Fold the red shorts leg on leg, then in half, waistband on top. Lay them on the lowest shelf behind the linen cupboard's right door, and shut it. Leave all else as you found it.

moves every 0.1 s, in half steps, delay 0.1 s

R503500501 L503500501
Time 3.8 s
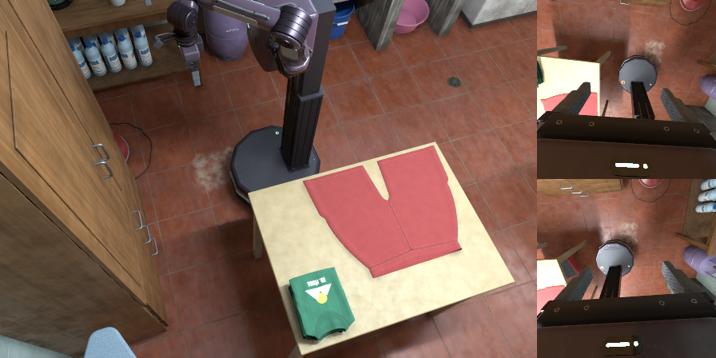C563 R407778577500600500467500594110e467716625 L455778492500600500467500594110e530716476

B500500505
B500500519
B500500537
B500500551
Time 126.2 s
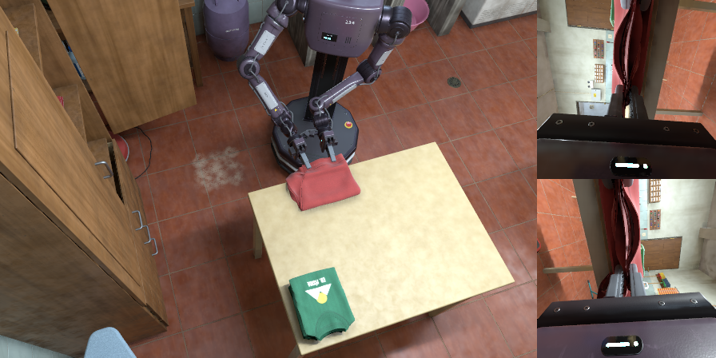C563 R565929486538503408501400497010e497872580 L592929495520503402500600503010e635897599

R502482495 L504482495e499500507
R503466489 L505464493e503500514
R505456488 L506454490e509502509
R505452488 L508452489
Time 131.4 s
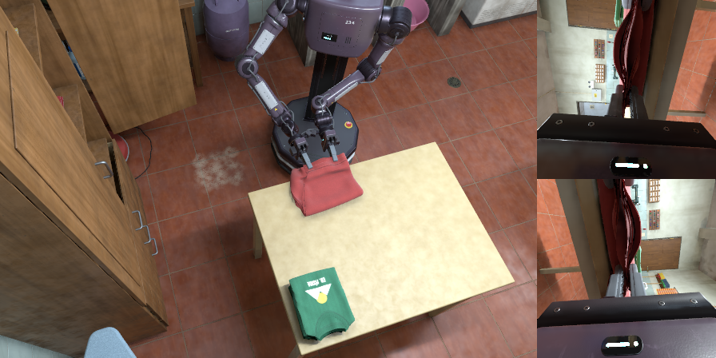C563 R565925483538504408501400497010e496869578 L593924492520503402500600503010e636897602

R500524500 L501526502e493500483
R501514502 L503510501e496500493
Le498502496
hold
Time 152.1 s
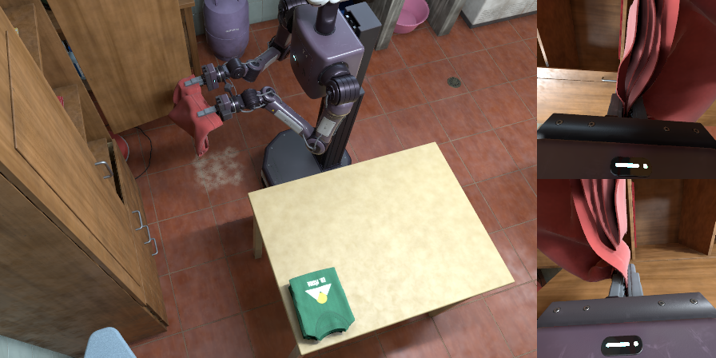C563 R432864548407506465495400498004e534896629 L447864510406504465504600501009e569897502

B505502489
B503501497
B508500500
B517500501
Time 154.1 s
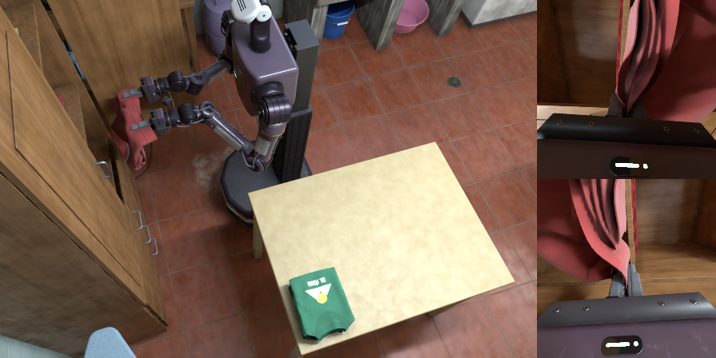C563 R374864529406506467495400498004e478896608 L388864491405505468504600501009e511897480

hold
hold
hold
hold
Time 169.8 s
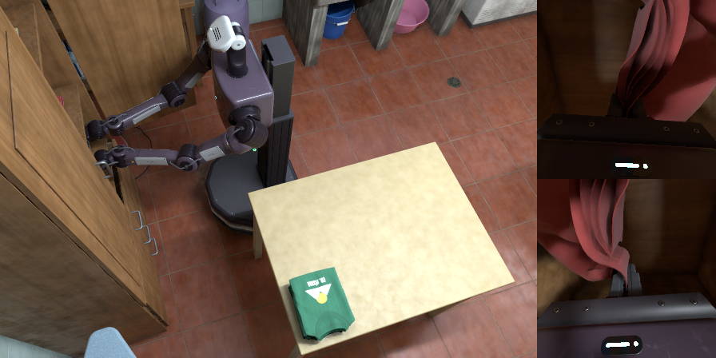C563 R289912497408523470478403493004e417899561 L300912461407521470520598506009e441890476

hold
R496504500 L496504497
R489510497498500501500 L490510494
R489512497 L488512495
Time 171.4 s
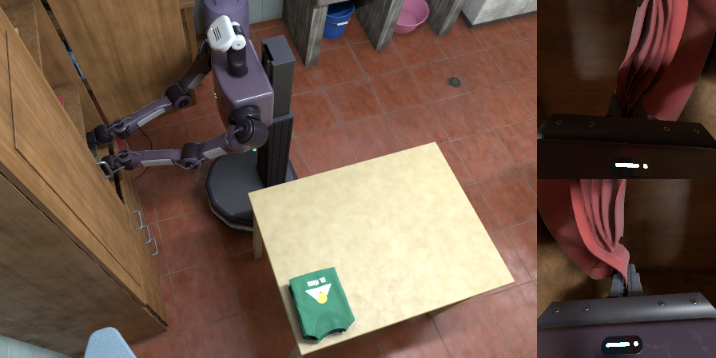C563 R293928500409528469473404492004e421903563 L306927462408526470525596508009e444894481

R522516509 L525516505503500496500
R522516509501500497500 L525516505502500495500
R524518508502500495500 L523516506502500495500
R522516507502500495500 L523518506502500495500e510512493
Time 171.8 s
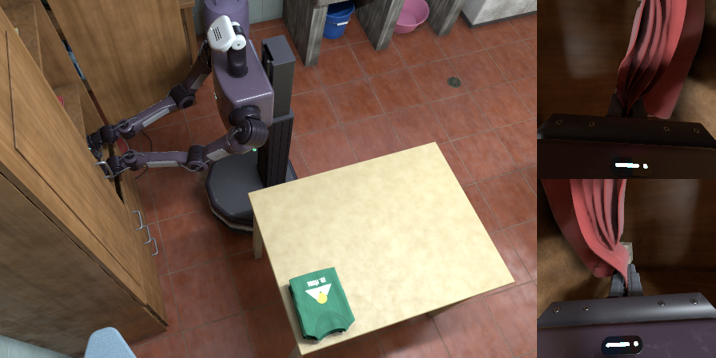C563 R298932502410530470471405490004e425907565 L311932463409530471529595509009e449900482

R520516508502500495500 L522516504502500495500e511510490
R520514508 L522514502e509508495
R519514506500500496500 L519514506501500497500e506506499
R517514507502500495500 L518514504502500495500
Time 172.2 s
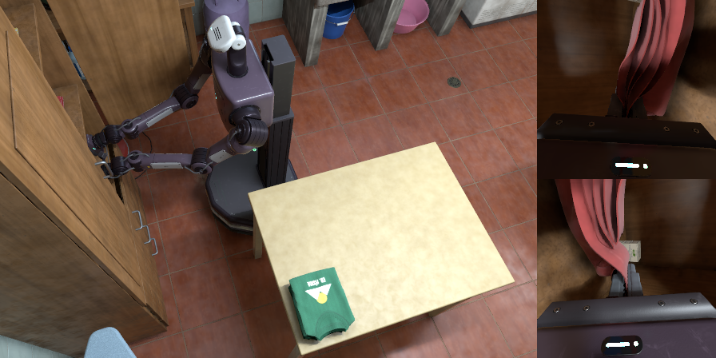C563 R302936503411534470468406489004e428909567 L315936465410533471531594510009e453904481

R514512506 L515510503
L510504502
hold
R503498501
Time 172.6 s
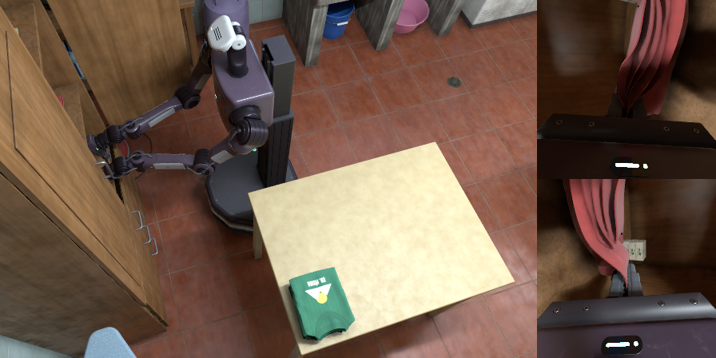C563 R304938504412536470466407489004e430911568 L317938465411535471533594511009e455906481

hold
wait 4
L500496500
hold
hold
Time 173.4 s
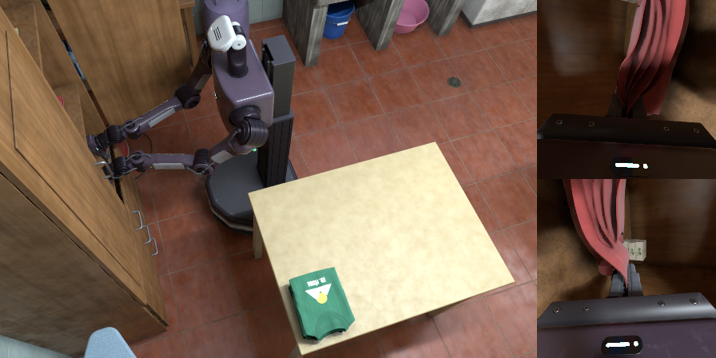C563 R304938504412536470466407489004e430911568 L317938465411535471533594511009e455905481

L504498500
L504498500
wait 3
R510500502501502497500 L510500502501500497500
R516502505 L515504503500500496500
R519504506501500497500 L520506503500500496500
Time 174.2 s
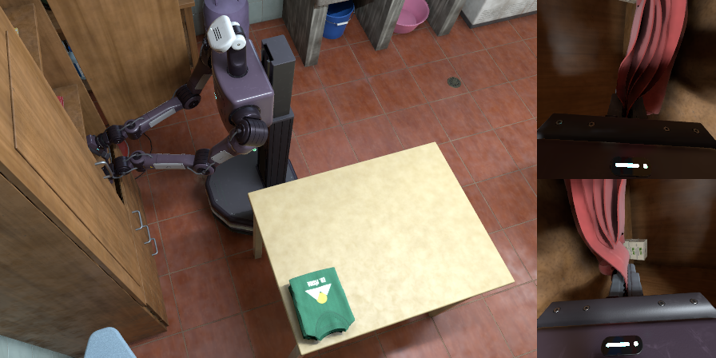C563 R305939504412537471465407489004e430911568 L318938466411536471534593511009e455906481

R519506506503500496500 L520504503501500497500
R521506505503500496500 L521508505503500496500
R521508505500500496500 L521508505
R521508505500500496500 L523510506500500496500
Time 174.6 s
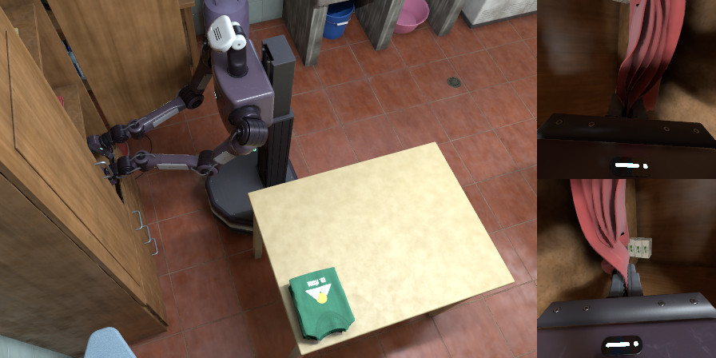C563 R309940506413539471463408488004e433913570 L322940467412538472537592512009e459908481

R523510506503500496500 L523510506502500495500
R524512508503500496500 L524512508502500495500e512508492
R524512508502500495500 L524512508500500496500e511508487
R523514506 L523514506500500496500e511508494
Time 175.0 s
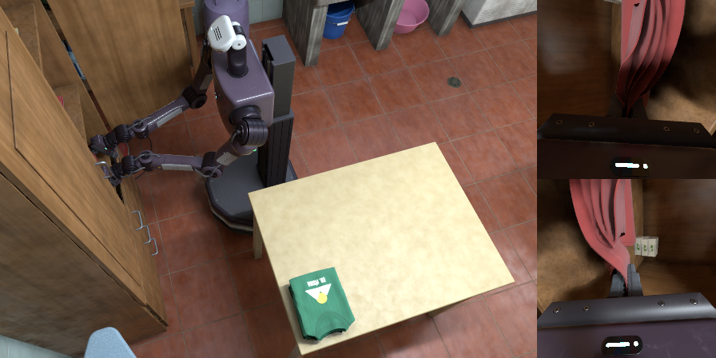C563 R314943507414543472460410487004e437915571 L326943468413542472540591512009e463911480

R521514505501500497500 L522516507502500495500e509506500
R514516506502500495500 L518516504
R509518504 L513518502503498496500
R508522503501500497500 L507520501
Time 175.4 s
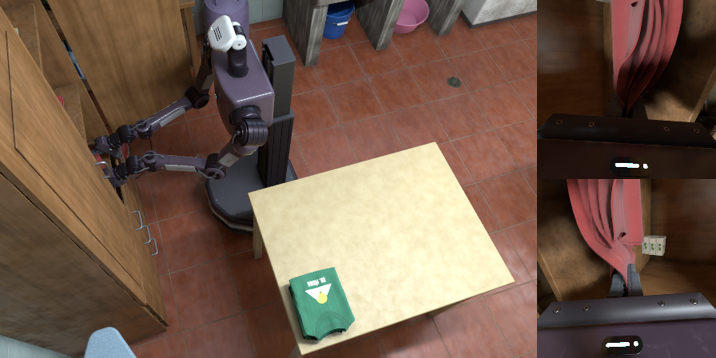C563 R317948508415546472457411486004e439917573 L330948469415545472543589514009e466913480

R505522502501500497500 L503520501500500496500
R503520501501500497500 L503520501
R499516498 L500518500501500497500
R499514498501500497500 L499516498
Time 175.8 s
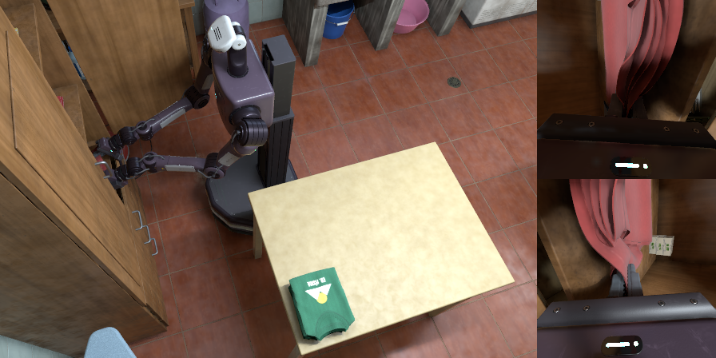C563 R318952508416547472455412485004e439917573 L331952469416546472544589514009e466913480

R497512499 L497512499
R497508499 L500508500
hold
hold
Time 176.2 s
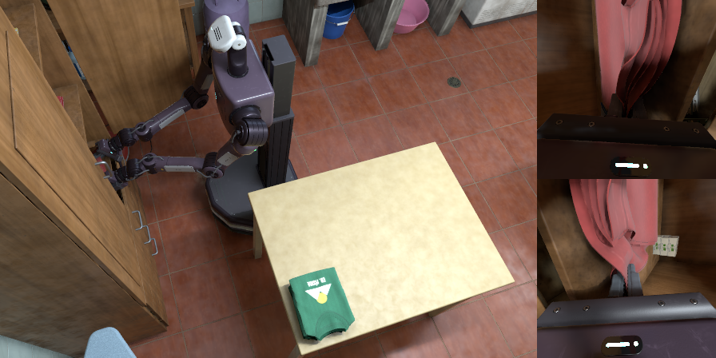C563 R317955508417548473454412485004e438916572 L330955469416547472544589514009e464912480

hold
hold
hold
R502498499
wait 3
R499496498500500500514 L496496497500500500514
R497492499498500501526 L492492497502502499525
R496490500 L493488499
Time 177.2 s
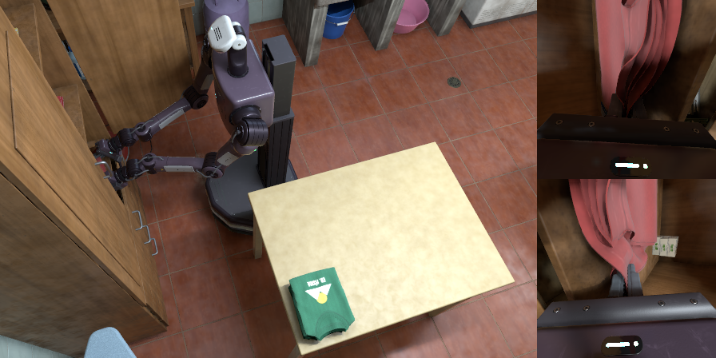C563 R316954508416547472455412486004e438916572 L329954469416547473545588514009e463912480

R497490499 L496488497500500500500
R500492500
hold
hold
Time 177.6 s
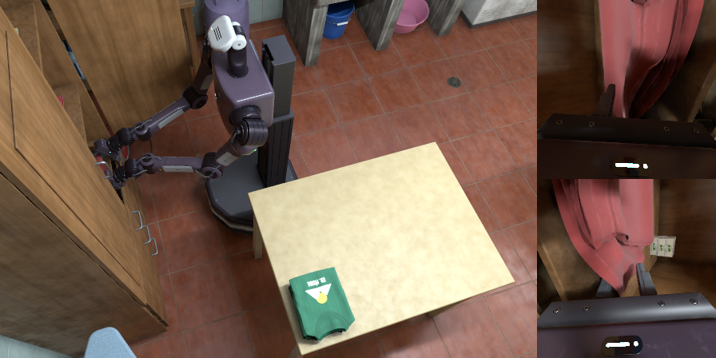C563 R316953508416547472455412486030e437916571 L328953469416547473545588514034e463911480

L503498501
R507498501 L508498503
R513496504 L513496504
R519496506e516506501 L521496505
R524496508 L524494508
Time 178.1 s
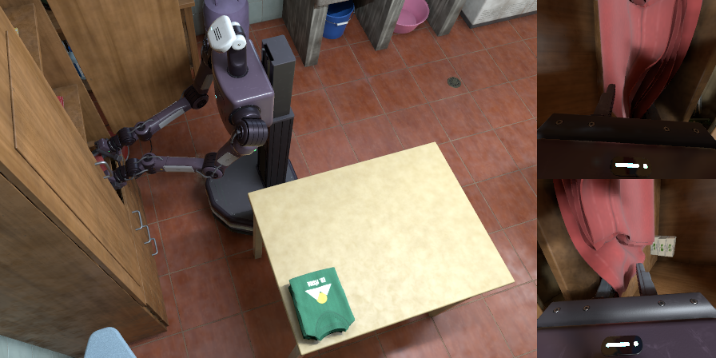C563 R317953508416547472455412486030e440917572 L330953469416547473545588514034e466913480

R529496508 L529498508
R528496510 L529496508
R530496509 L530494509
R530494509 L530494509
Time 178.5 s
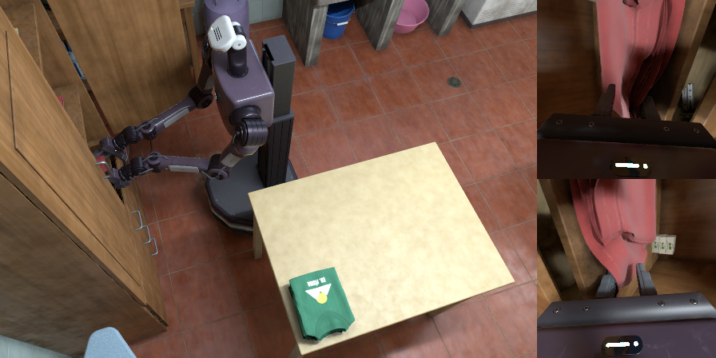C563 R323952510416547472455412486030e444919574 L335952471416547473545588514034e470915480

R530492509 L531494508
R531492511 L531492508
R531490511 L530490509
R529488508 L528488510
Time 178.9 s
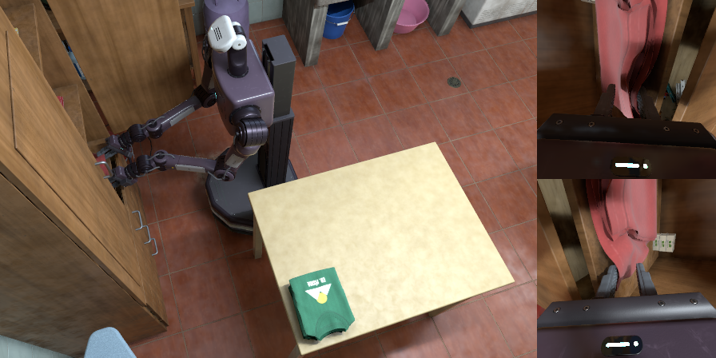C563 R329951512417547472455412486030e450921578 L342951473416547473545588514034e477918480

R526486507 L526486507
R523486506 L523486506
R519484506 L519484506
R514486506 L514486506
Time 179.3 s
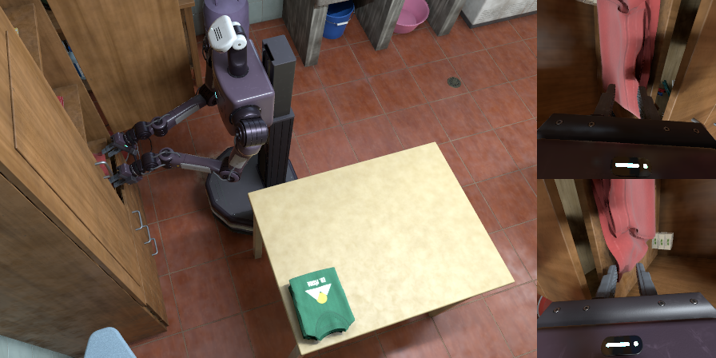C563 R335948514417548472455412486030e455922581 L348948475416547473545588514034e483920480

R508490503 L508490503
hold
hold
hold
hold
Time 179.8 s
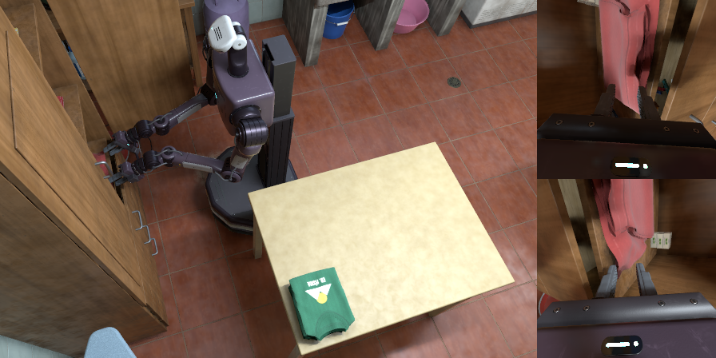C563 R336947514416547472455412486030e455922582 L349947475416547473545588514034e483920480

R501502497500500504504
R500508491498500510508
R499510489497500511500
R499510489497500511512
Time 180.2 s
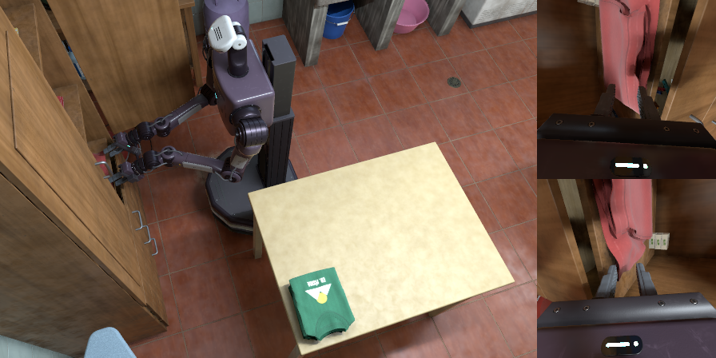C563 R336948513414543472459410486030e455922582 L349947475416547473545588514034e483920480

R496508488498500513500
R498510488498500513503
R499508489497500511500
R500506491497500511500
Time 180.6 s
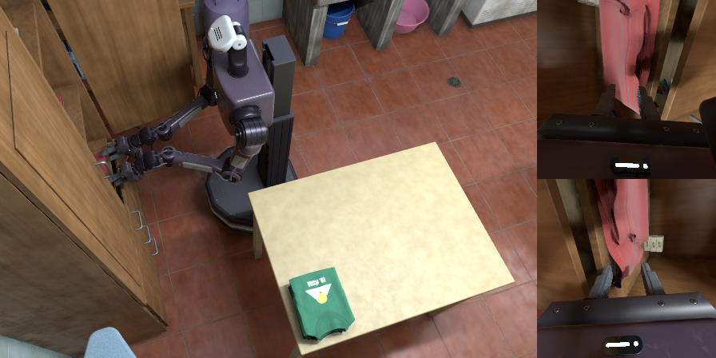C563 R335951510411535471467406488045e455922581 L349947475416547473545588514034e483920480

hold
R502500499
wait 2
R498498501
R494500501
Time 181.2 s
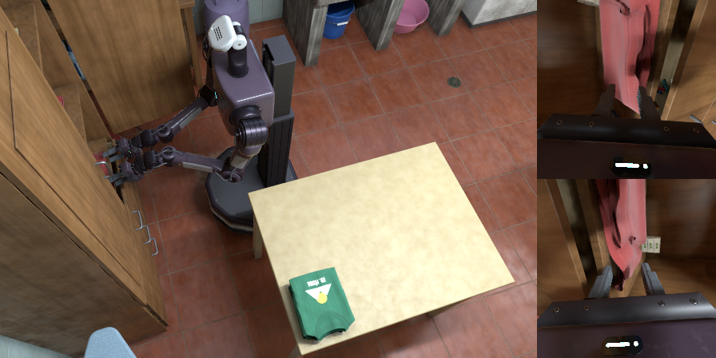C563 R335952510410532471470405490045e455922580 L349947475416547473545588514034e483920480

R491500500499500498500
R491502500
R491502500501500497500
R493500499
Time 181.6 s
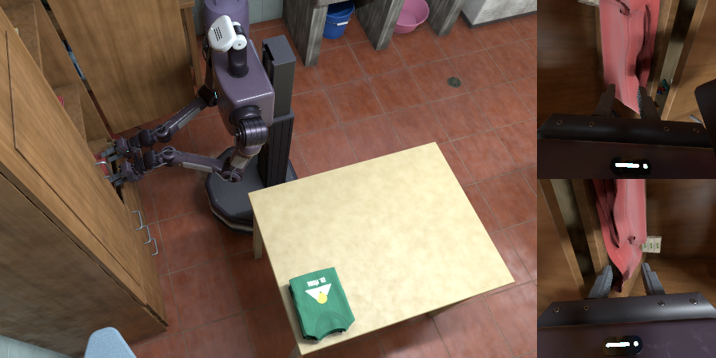C563 R333952510410532471469405490045e453922579 L349947475416547473545588514034e483920480

R492498497
R490500498
R490500498501500497500
R492500497
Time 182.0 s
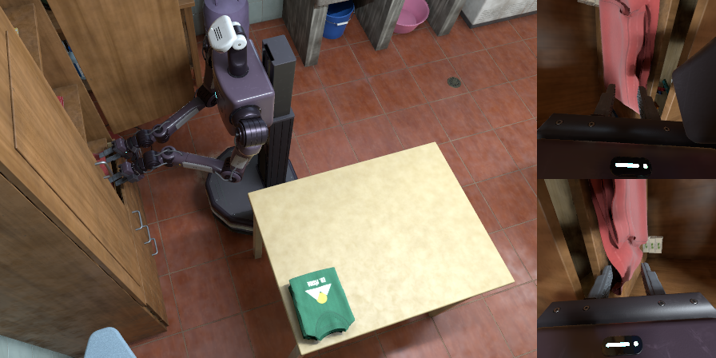C563 R331952509410533471469406490045e451921578 L349947475416547473545588514034e483920480

R492498497
R490500498
R490500498499500498500
R491498496
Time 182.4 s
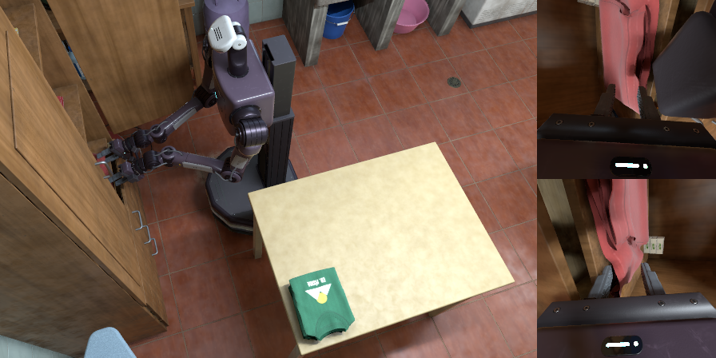C563 R328953509411534471467406489045e449921577 L349947475416547473545588514034e483920480

R493498495
R493498495
R493498495
R491498496
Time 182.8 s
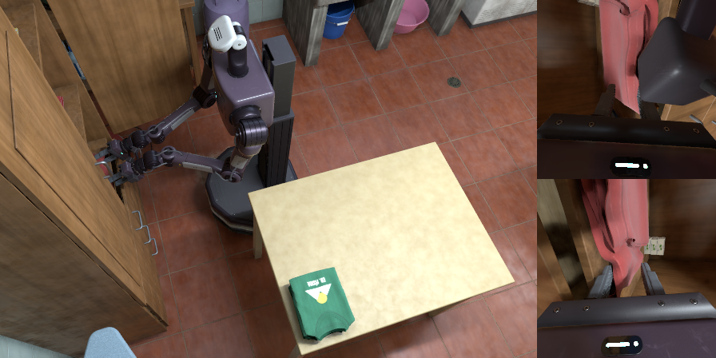C563 R326953508411535471467406490045e447920576 L349947475416547473545588514034e483920480

R491498496
R491498496
R493498495
R491498496
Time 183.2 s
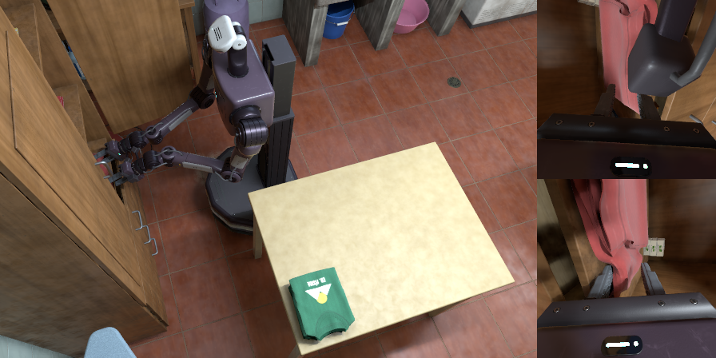C563 R324953507411535471467406490045e445919574 L349947475416547473545588514034e483920480

R489498497
R492498497500502500500
R492498497
R492498497501502502500
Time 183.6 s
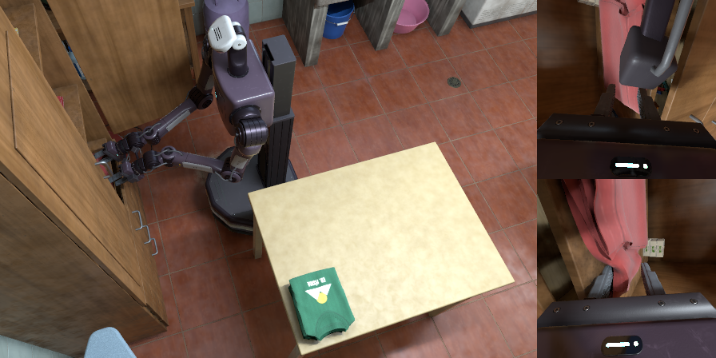C563 R321953506411535471466406490045e442918572 L349947475416547473545588514034e483920480

R493498499501504502500
R496498502500506500500
R497498506500506500500
R496498509500506500500
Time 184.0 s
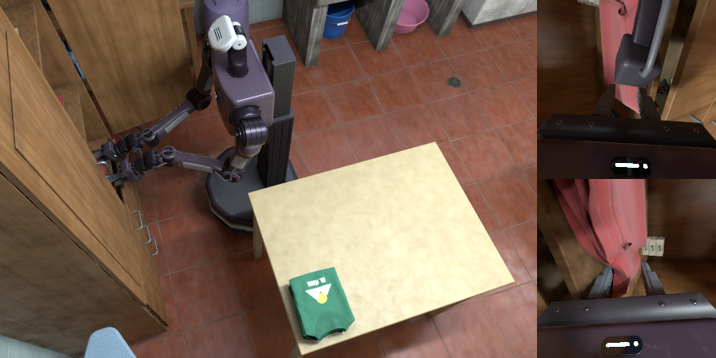C563 R320953505410535474466406491045e441917571 L349947475416547473545588514034e483920480

R495498512500508500500
R495498512500508500500
R497498511500506500500
R498498513500506500500
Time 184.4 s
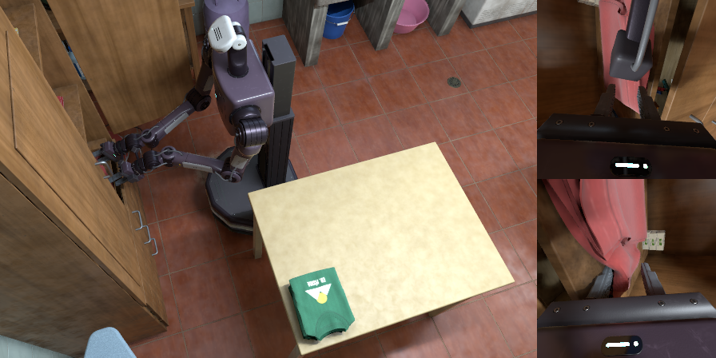C563 R318953507409535479466406492045e441917569 L349947475416547473545588514034e483920480

R498498514500506500500
R498498513500506500500
R498498513500506500500
R496498513500506500500e501498488
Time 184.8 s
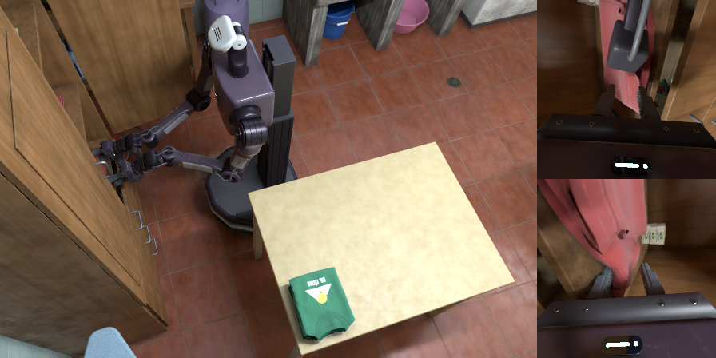C563 R318953510408535483465406494045e441916569 L349947475416547473545588514034e483920480

R498498513500506500500e501496488
R499498512501506502500
R498498514501508502500
R500498513500508500500
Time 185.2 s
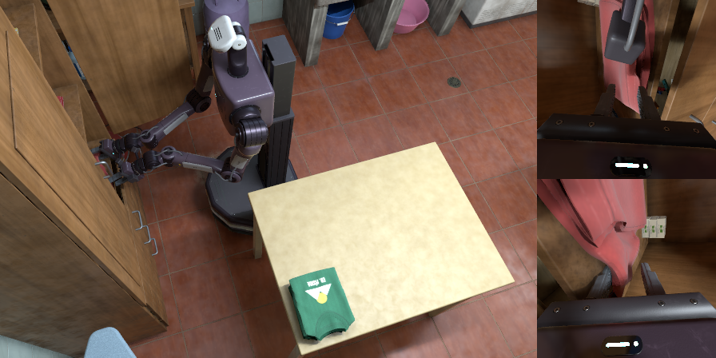C563 R317953513407535488466406495045e441916567 L349947475416547473545588514034e483920480

R500498513500506500500
R499498512500506500500
R500498513500506500500
R500498513500506500500
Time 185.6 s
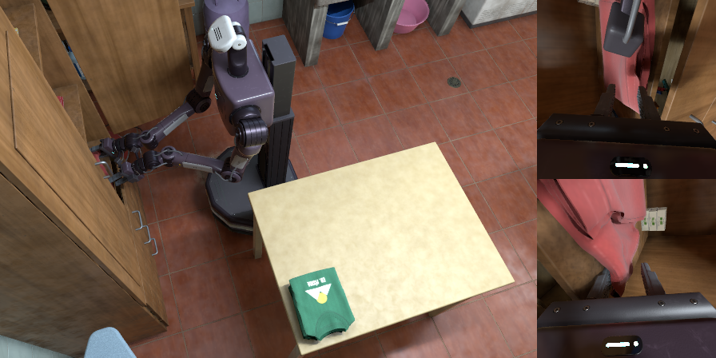C563 R316953516407535492465406497045e441916566 L349947475416547473545588514034e483920480

R500498513500508500500
R500498513500508500500
R500498513500506500500
R501496511500506500500
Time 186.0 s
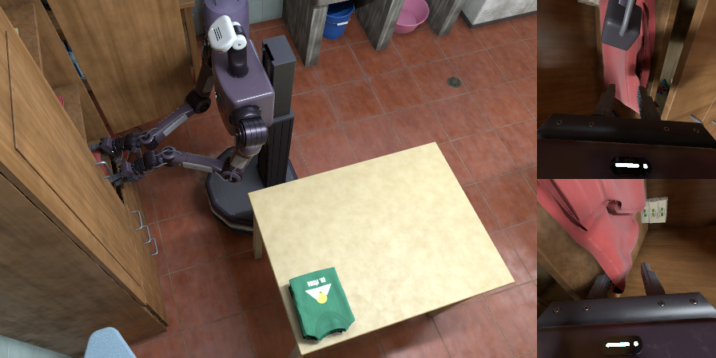C563 R316953518406535497465406499045e441915565 L349947475416547473545588514034e483920480

R501496511500506500500
R503498510500504500500
R502498508
R502498504
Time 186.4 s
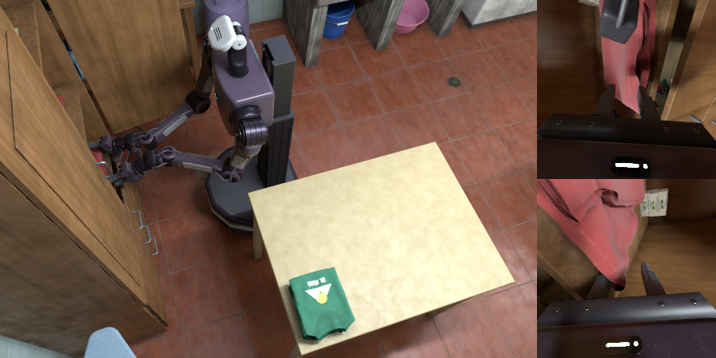C563 R316953521406535500465406500045e441915565 L349947475416547473545588514034e483920480

hold
hold
hold
R507498505501502502500
R514496511
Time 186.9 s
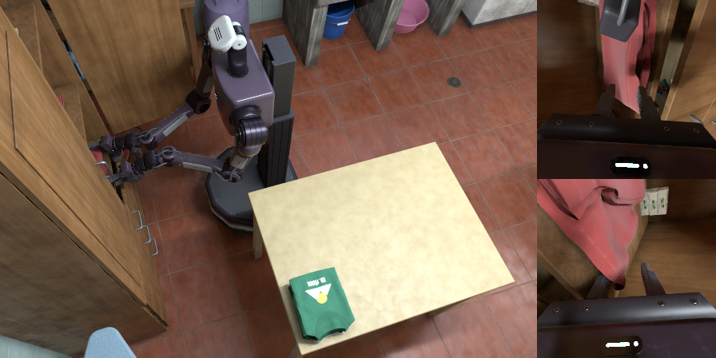C563 R316953521406535501465406500045e441915565 L349947475416547473545588514034e483920480

R520496512500502500500
R523498513500504500500
R523498510
R525498509
